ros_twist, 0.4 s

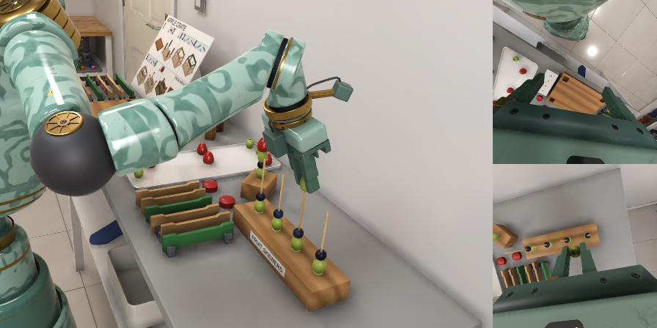R 298 -611 206, 35 -14 -93, -35 -94 1, 20. L 255 138 282, 0 0 -100, 0 100 0, 110. Base. Camera -282 -969 548, 69 58 -43, 67 -74 8

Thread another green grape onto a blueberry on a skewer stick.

right_twist: {linear: {x: -0.016, y: -0.037, z: -0.019}, angular: {x: 0.00, y: 0.00, z: 0.01}}
right_gripper: {position: 0.018}
left_twist: {linear: {x: 0.000, y: 0.000, z: 0.000}, angular: {x: 0.00, y: 0.00, z: 0.00}}
left_gripper: {position: 0.110}
cmd_vel: {linear: {x: 0.000, y: 0.000}, angular: {z: 0.000}}
